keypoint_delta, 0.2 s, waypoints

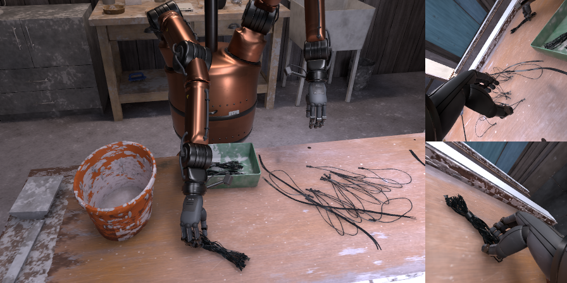R -33 704 579, 21 96 -20, -34 -12 -93, 27, tips 12 14 105, 18 54 106, 4 54 105, -10 55 102. L 307 550 923, 0 100 0, 1 0 100, 53, tips 12 -7 105, 18 -72 105, 3 -72 105, -10 -73 102. Camera 720, 0 57 82, 100 0 0

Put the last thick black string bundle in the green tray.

R499502499492497478510503525t501508500i500490500m500491500r500491500 L500500498500501505499501496t500500500i499499500m500499499r500499500
